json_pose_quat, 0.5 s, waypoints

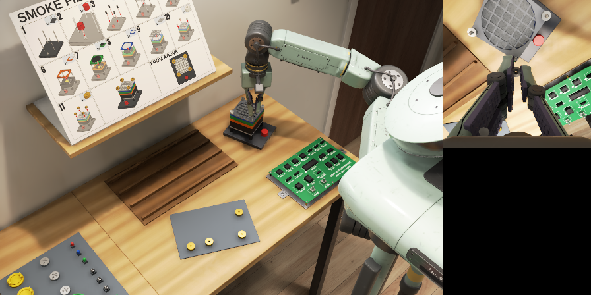R 715 -74 152, -1 1 -100, -58 -81 0, 7. Base. Camera -129 732 1164, 54 -44 -71, -62 -78 1
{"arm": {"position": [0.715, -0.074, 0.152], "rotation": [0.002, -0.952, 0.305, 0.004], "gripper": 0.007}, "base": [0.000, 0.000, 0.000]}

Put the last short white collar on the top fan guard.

{"arm": {"position": [0.718, -0.074, 0.148], "rotation": [0.001, -0.952, 0.305, -0.002], "gripper": 0.005}}
